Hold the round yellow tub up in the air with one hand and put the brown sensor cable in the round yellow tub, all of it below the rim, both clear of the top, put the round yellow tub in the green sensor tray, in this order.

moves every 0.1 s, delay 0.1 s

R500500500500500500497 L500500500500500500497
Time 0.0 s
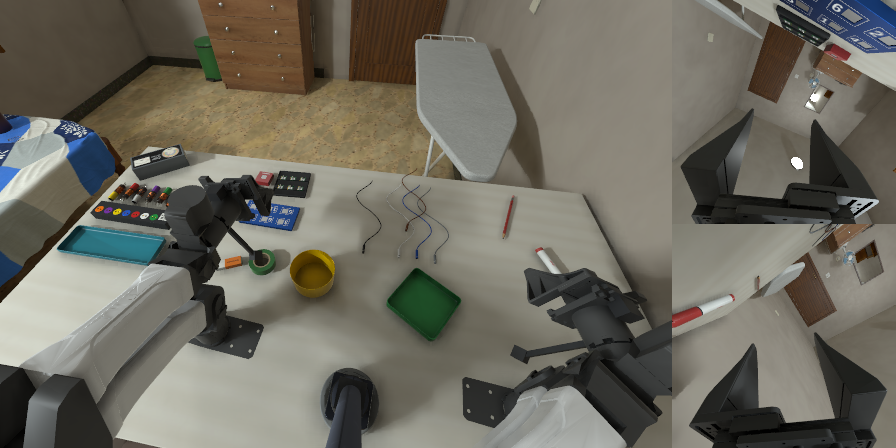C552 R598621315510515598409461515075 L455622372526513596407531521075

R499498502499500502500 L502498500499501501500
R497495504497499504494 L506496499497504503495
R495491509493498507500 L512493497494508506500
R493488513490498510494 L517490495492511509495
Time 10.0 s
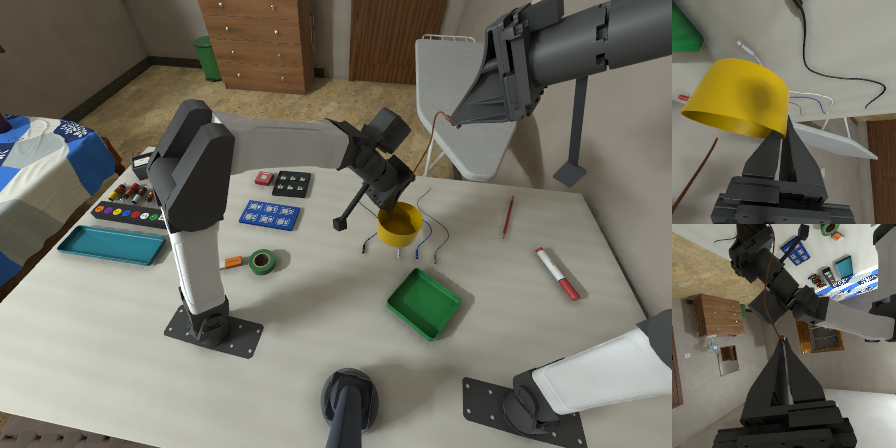C552 R540553339430552548441494419004 L531630363556581520451513586004

hold
hold
hold
hold
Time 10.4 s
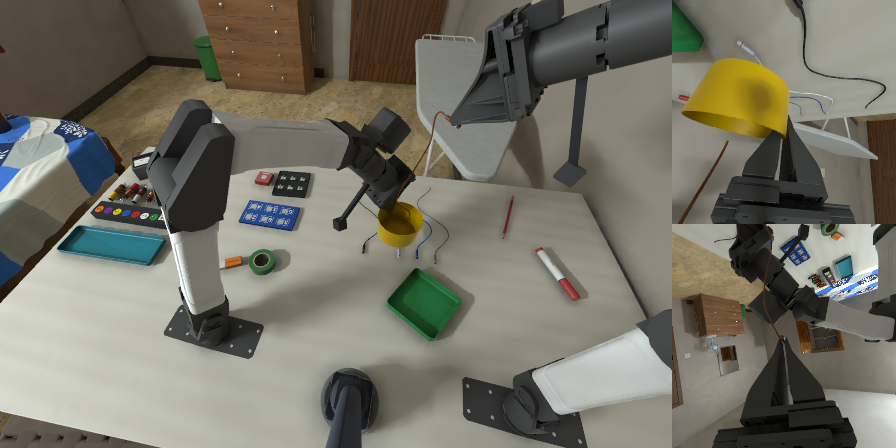C552 R540553339430552548441494419004 L531630363556580520451513586004

hold
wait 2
R502502502500499499500
R505505506
R510513510500498497500
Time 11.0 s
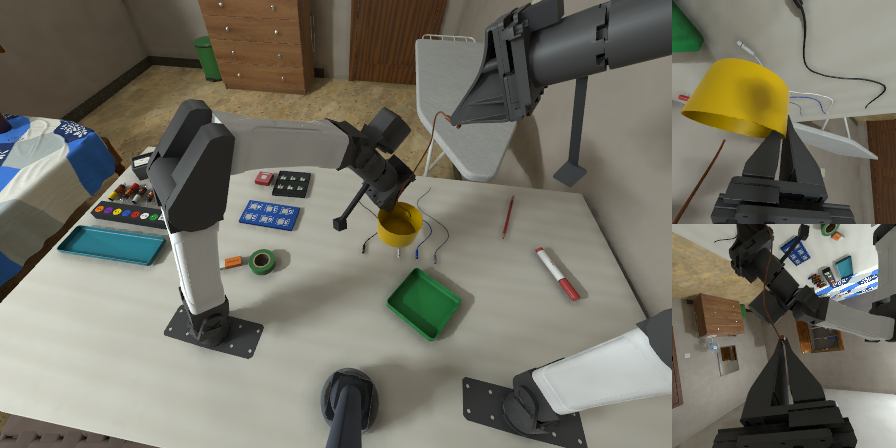C552 R540553339430552548441495419004 L531630363556580520451513586004

R514521511499497495500
R517531511500496493500
R517538510500495492500
R512542506497495495500
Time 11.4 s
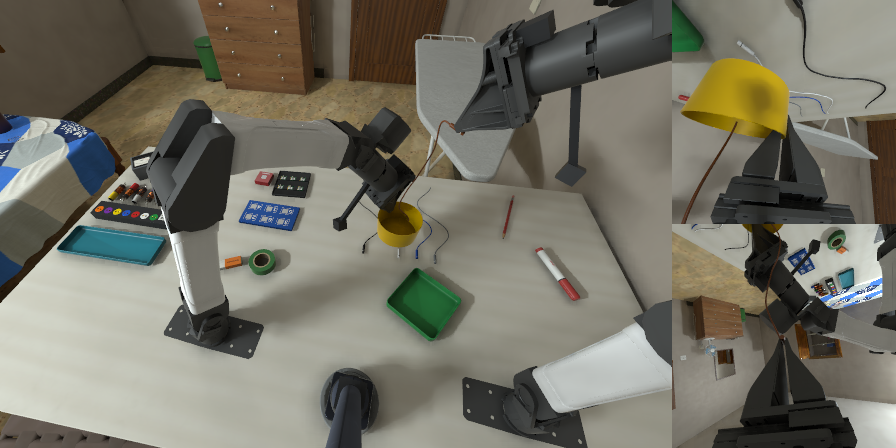C552 R545560343431556546444498417004 L531630363556580520451513586004

R505541502495495499500
R497540497493498502500
R491538493493501504500
R488537492492505504500
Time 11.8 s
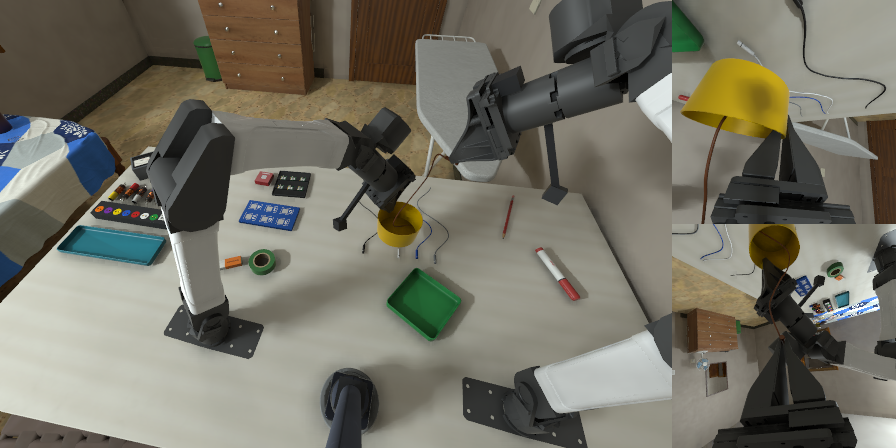C552 R547576345431562538448495415004 L531630363556580520451513586004

R485537490492508504500
R484537489491511504500
R487537488489514504500
R491535489488515504500
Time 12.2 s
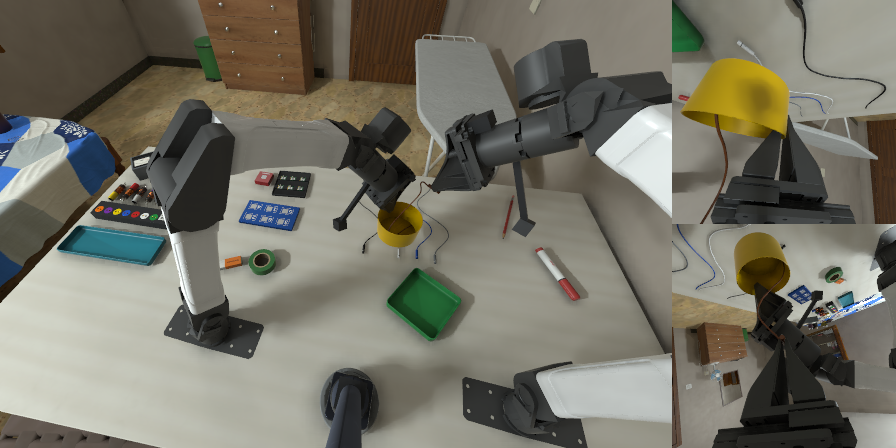C552 R543590341432562538441484421004 L531630363556580520451513586004

R494533490488516504500
R497531492488516504500
R500529495488516505500
R502528501489516506500
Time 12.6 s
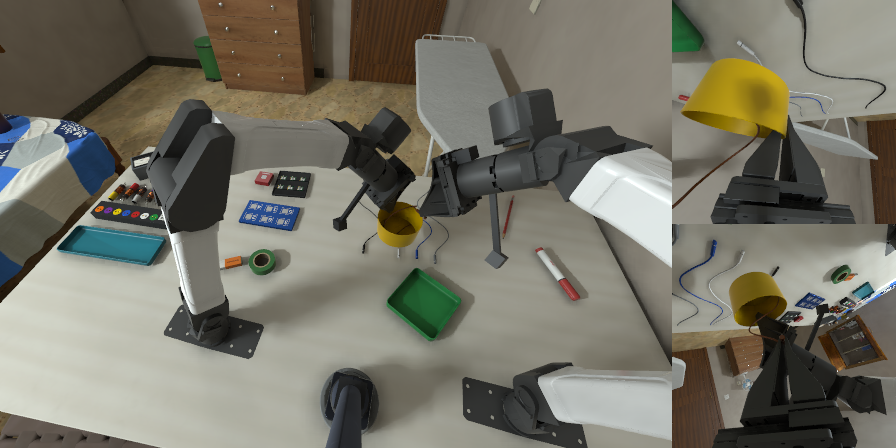C552 R540603338437565541428469438004 L531630363556580520451513586004

R501527505491516506500
R502524511494518507500
R501521514497518506500
R499519516502514501500
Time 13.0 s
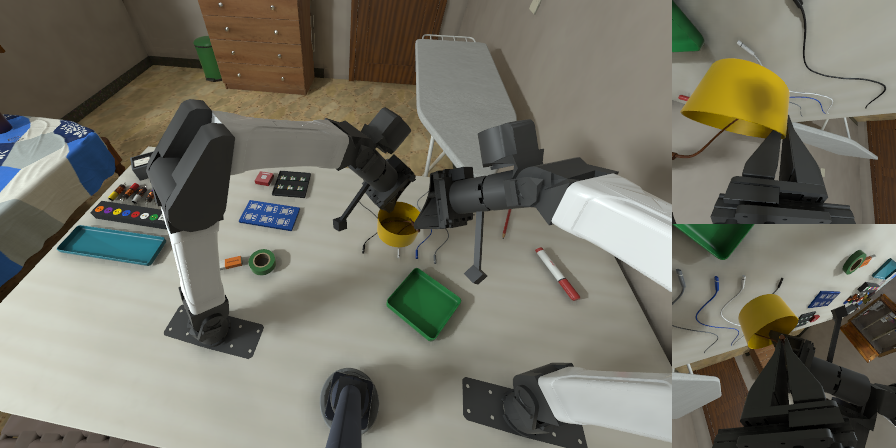C552 R540612339441566546420456459004 L531630363556580520451513586004

R497518516507509495500
R494518516511505490500
R491518514512503488500
R491517513513502487500
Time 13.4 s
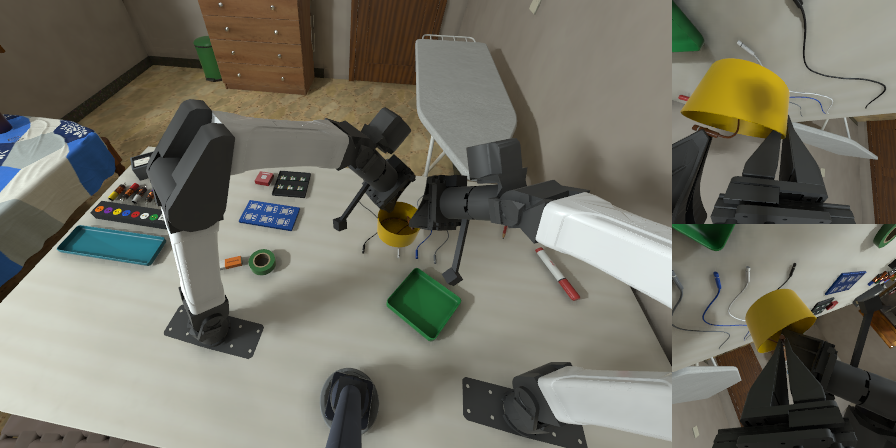C552 R539619345450563559414462468004 L531630363556580520451513586004

R492515512512501488500
R493512509510501490500
R495509507506501493500
R497505503503500496500
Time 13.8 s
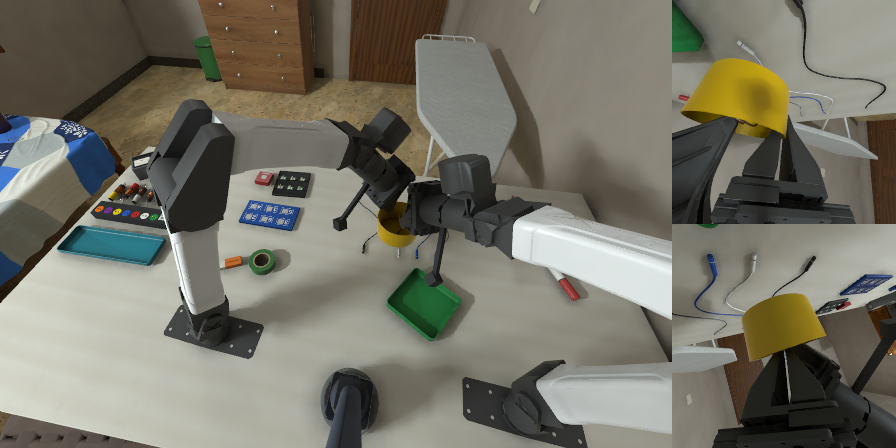C552 R536624350460560569408480465004 L531630363556580520451513586004

R499504501501500498500
hold
R500502500
R500502500500500499511
